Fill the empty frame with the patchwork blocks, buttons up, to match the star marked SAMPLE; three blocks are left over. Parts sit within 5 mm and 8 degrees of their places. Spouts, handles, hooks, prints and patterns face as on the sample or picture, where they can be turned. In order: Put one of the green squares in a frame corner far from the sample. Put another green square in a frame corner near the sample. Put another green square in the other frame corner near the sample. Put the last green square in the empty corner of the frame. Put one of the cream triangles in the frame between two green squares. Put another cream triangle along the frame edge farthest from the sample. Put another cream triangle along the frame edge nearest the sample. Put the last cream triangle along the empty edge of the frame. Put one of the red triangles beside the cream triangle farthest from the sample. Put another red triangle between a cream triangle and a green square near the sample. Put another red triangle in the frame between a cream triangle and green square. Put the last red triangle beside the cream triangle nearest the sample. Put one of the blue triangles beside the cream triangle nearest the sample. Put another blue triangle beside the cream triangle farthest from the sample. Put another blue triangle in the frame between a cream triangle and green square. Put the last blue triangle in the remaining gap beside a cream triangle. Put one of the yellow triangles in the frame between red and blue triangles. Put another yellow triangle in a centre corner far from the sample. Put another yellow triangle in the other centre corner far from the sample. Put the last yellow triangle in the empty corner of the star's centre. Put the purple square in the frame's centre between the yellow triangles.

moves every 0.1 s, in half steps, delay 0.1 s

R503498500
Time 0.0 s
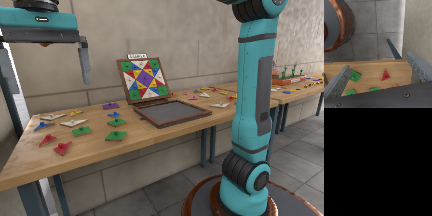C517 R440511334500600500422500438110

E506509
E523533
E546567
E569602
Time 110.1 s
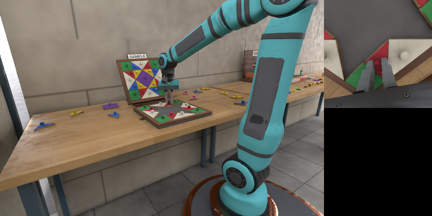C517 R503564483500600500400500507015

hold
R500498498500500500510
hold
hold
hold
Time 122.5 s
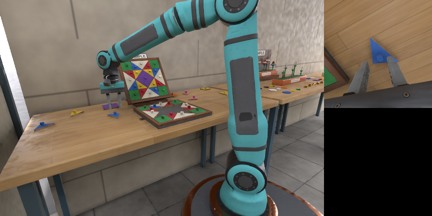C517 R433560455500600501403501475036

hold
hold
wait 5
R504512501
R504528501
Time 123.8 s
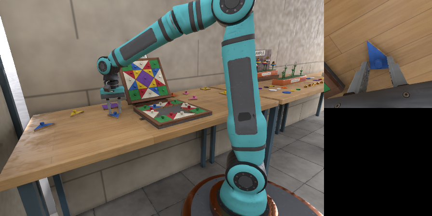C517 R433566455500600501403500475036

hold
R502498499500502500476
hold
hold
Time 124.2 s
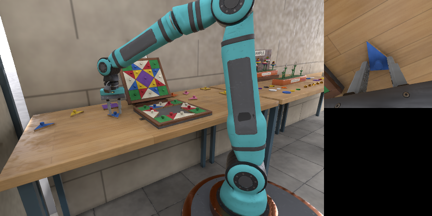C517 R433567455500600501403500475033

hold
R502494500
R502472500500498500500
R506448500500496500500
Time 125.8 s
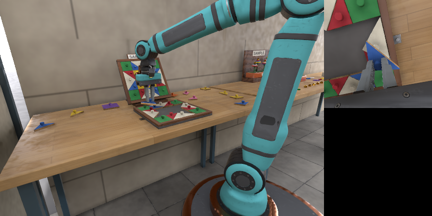C517 R481551451500600500411500455015

R641500486500484500500
R640502485501484498500
R638510485501484498500
R633518485501484498500
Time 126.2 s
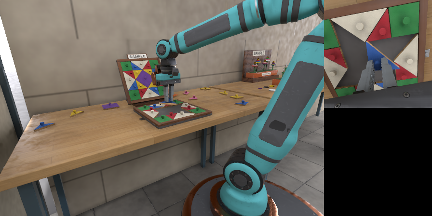C517 R504551448499600500415499447015

R610530487501486498500
R582536490501488498500
R548530494
hold
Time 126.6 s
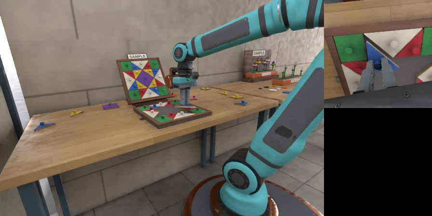C517 R521556446500600500419500441015

hold
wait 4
R498498499
hold
hold
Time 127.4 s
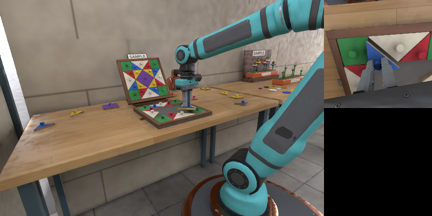C517 R522557446500600500420500440015

hold
R500508500
R498518499
R498526499
R498526499
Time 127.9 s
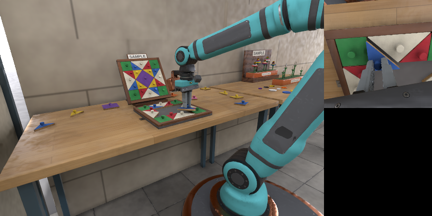C517 R522559446500600500420500440015

R504524498
R505520496
R506514495
R502508497
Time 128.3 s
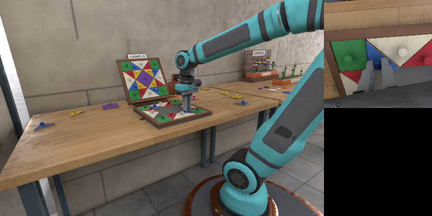C517 R522563446500600500420500440015

hold
R501500498
hold
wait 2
R500500500500500500510
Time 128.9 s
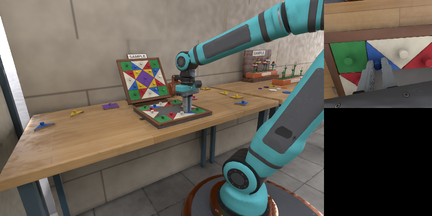C517 R523564446500600500420500440015

hold
hold
hold
R501494498
R501472498500502500500
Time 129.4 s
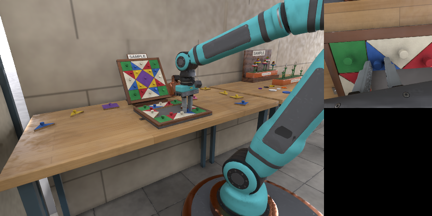C517 R523564446500600500420500440025

R507448500500506500500
R532430511500516500500
R562428523500524500511
R589444533500528500500
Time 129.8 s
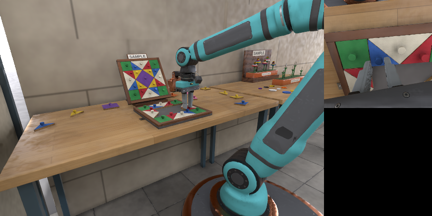C517 R524558446500600500418500442025

R605466540500528500500
R612484543500528500500
R615494544501528498500
R616498546501528498500
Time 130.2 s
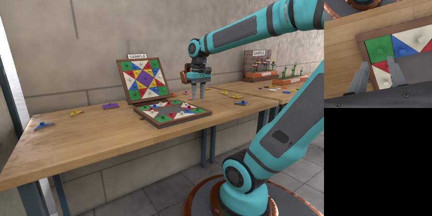C517 R539551452499600500410499456036

R618500546501528498500
R617500546501528498500
R619500546501530498500
R621500548501530496500
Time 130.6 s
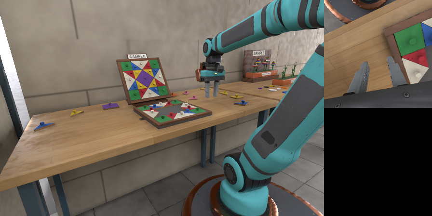C517 R557551459498600500404498471036

R626500548501530496500
R630500551501532496500
R633504552500532498500
R634508552500532498500
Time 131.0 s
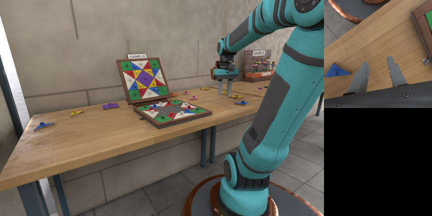C517 R577551467499600500401499487036

R632522551500532498500
R626536547500532498500
R602550539500530498500
R574558526500524498500
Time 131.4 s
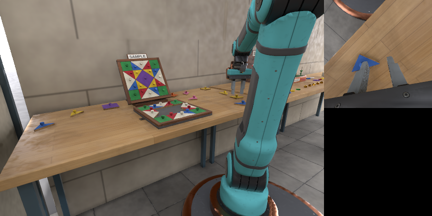C517 R597553475499600500400499505036

R542546514500516498500
hold
hold
hold
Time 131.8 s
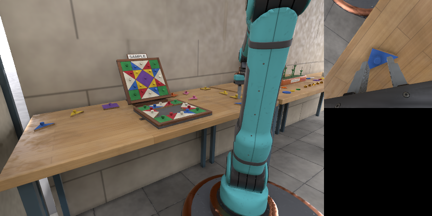C517 R607561479499600500401499517036

hold
R500516500
R502530500
R502534500
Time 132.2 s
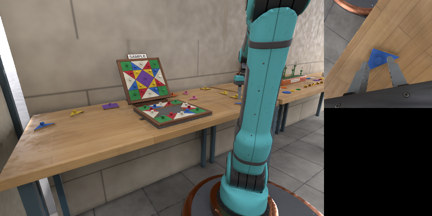C517 R607562479500600500401500517036

R502526500
R500514500
hold
hold
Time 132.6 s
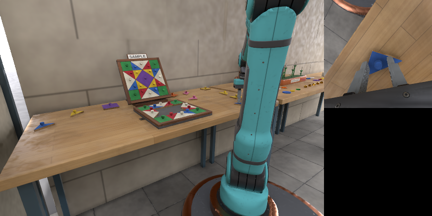C517 R607567479500600500401500517036

R502498498500500500476
R502498498
hold
hold
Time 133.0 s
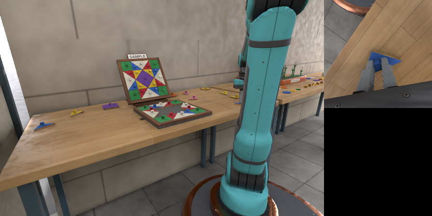C517 R607567479500600500401500517015

R500494498
R500470498500496500500
R495442497500492500500
R470420489500482500500
R438414477500472500500
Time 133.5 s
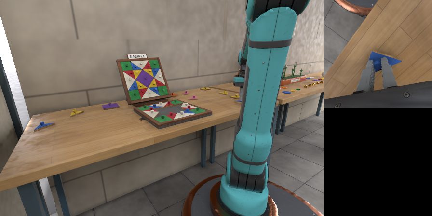C517 R607562479500600500401500514015

R400430463500464500500
R378454455500462500500
R364478451500460500500
R359492449500460502500
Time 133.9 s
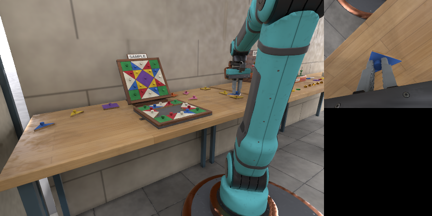C517 R591551474501600500400501496015

R361496450500460502500
R365500452500462502500
R372500454500464502500
R377500457500466502500
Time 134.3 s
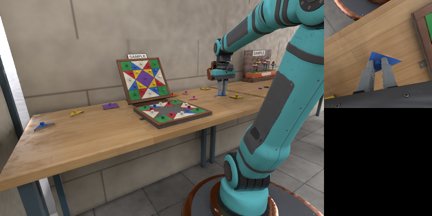C517 R569551466501600500404501474015

R379500458499466502500
R379500457499466504500
R379500457498466504500
R379500457498466504500
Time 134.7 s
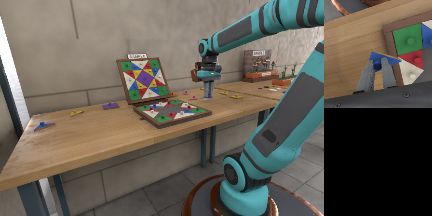C517 R549551460501600500410501456015

R376500456499466502500
R373500456499466502500
R372500455499464502500
R368502454500464503500
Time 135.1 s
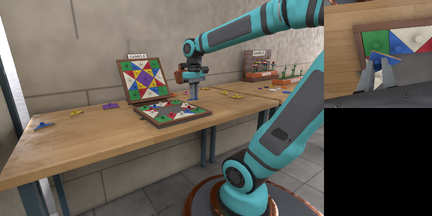C517 R530550453501600500420501439015

R364502452500462503500
R358506451500462503500
R357514451499460501500
R371526455497462503500
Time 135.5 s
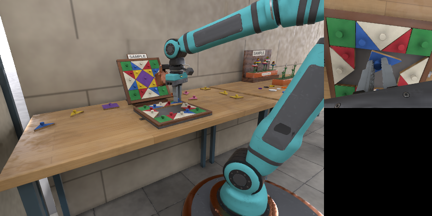C517 R508551445501600501435501424015

R395538462497466503500
R429538473498476501500
R461526485
hold
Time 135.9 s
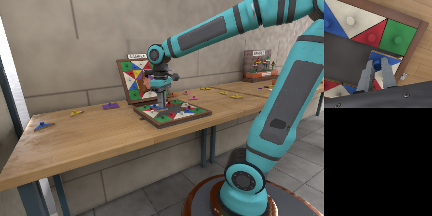C517 R492556440501600500449501414015

hold
R501500497499500503500
hold
hold
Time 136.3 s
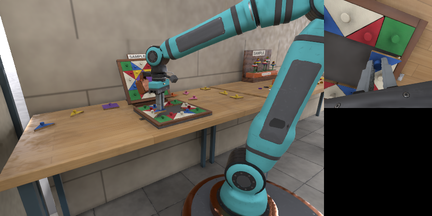C517 R490557439500600500450500413015

R500508500
R498520501
R498528501
R497528499
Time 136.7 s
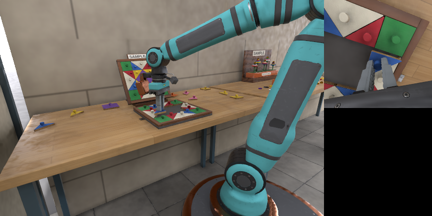C517 R490559440500600500450500413015

R498522497
R497518495
R497514495
hold
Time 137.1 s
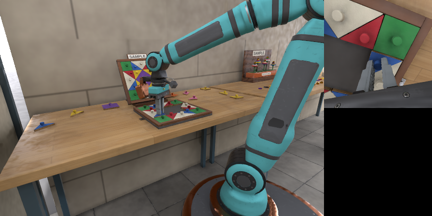C517 R490563439500600500450500413015

R501504497
hold
hold
R501500497500500500510
hold
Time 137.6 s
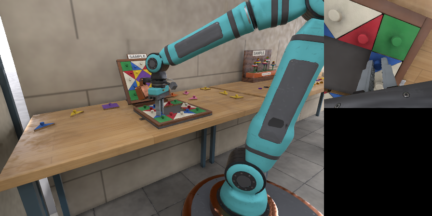C517 R489564439500600500450500413015

hold
hold
R502484499
R502458499500502500500
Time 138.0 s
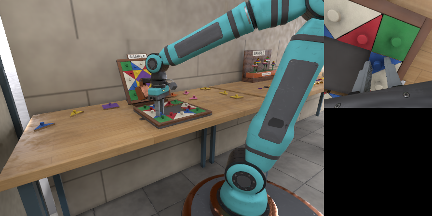C517 R489564439500600500450500413025

R483434498500506500500
R447422496500512500500
R408432493500518500511
R377456490500520500500
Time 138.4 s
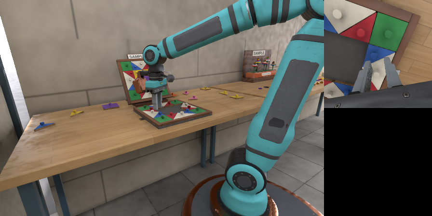C517 R485555439500600500447500415025

R361476487500522500500
R354490486500520500500
R352496487500520500500
R353498488500520500500
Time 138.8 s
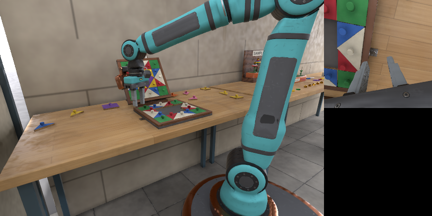C517 R463551437500600500437500422036

R353498489498522501500
R353498487498522501500
R353498486500522503500
R353498488501520501500
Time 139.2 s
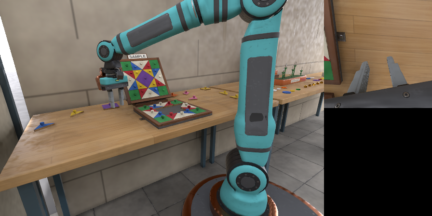C517 R439551435501600500428500430036

R354498488501520501500
R354498490499520501500
R354498489499520502500
R355498489499520502500
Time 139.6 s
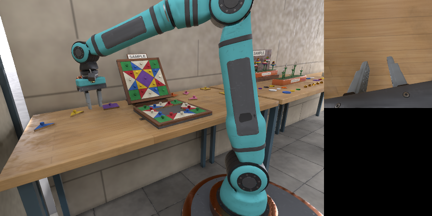C517 R415551433501600500421501439036

R354498488499520502500
R354498487499522502500
R354500489500522500500
R355502490502522501500
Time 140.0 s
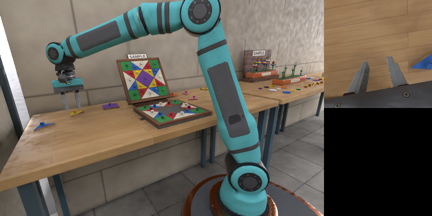C517 R391551432500600500414500448036

R356512488502520501500
R361526488501520503500
R379540491499518502500
R409554492499516502500
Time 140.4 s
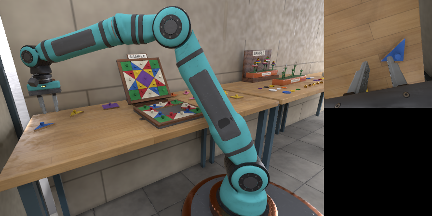C517 R367553430500600500409501459036

R445548496499512502500
R476532496
hold
hold
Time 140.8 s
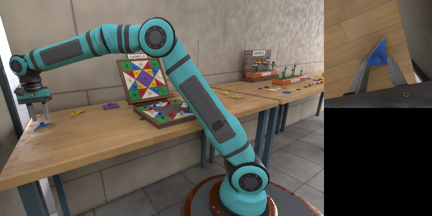C517 R358561429500600500406500465036

R502498501
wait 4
R504494500
hold
hold
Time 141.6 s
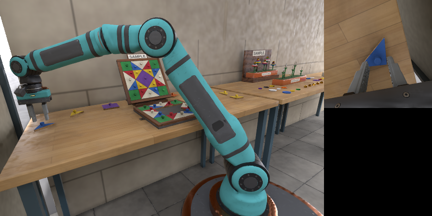C517 R357561429500600500406500465036

hold
hold
R502512501
R502526501
R502532501
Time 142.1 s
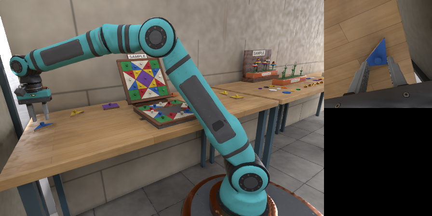C517 R358561429500600500406500465036

R502526501
R502512501
hold
hold
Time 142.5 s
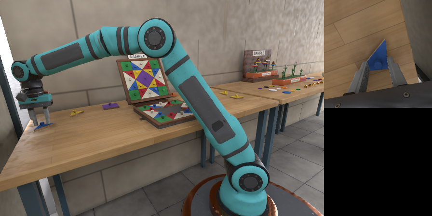C517 R358566429500600500406500465036

R503498499500502500476
hold
hold
hold
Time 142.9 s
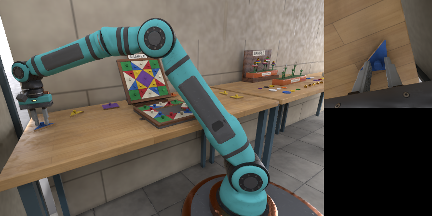C517 R358567429500600500406500465015

R503492499
R503470499500498500500
R508442501
R531418509500496500500
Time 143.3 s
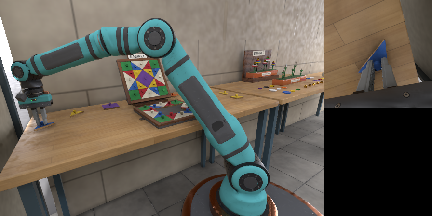C517 R358565429500600500406500465015

R561410519500496500500
R596428530500496500500
R621450536500496500500
R635474540500494500500
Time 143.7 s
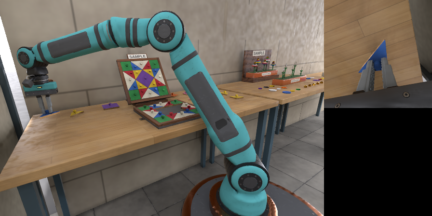C517 R367553432500600500407500463015

R640488543500494500500
R640494542500494500500
R643496543501494498500
R642496544501494498500
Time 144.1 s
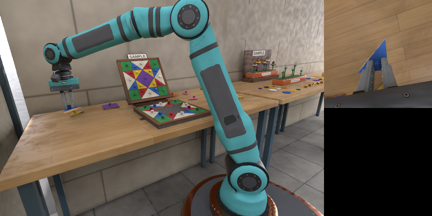C517 R389551439500600500408499460015

R643496543501494498500
R641496542500494500500
R641498543500494500500
R642498542502494501500
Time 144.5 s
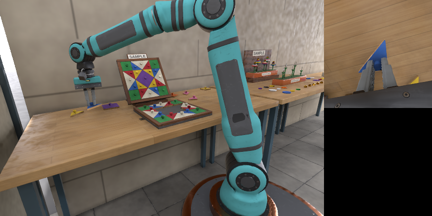C517 R412551446500600500410500457015

R641498543501494498500
R642496543501494498500
R641496544501494498500
R642496543500494500500
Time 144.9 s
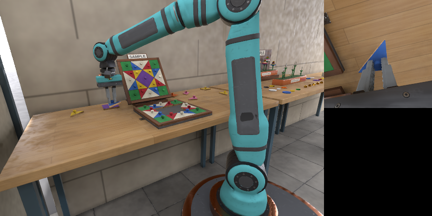C517 R432551452500600500411500455015

R642496543
R640498543500494500500
R641498542
R641498543503494499500
